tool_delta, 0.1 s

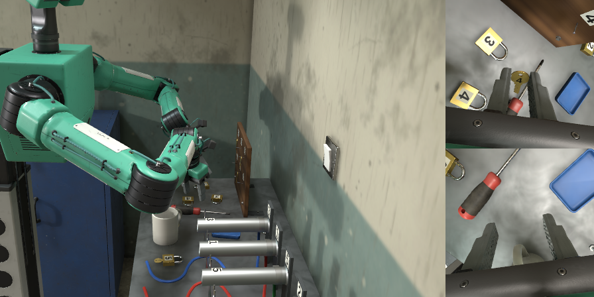R -64 678 1392, 13 95 27, 78 6 -62, 54. L -33 672 1553, 53 85 -5, 44 -32 -84, 21. Base. Camera 1622, 1 35 94, 100 -4 0

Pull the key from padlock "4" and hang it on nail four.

R461519469489497529500 L512534523503517532479 B500500500
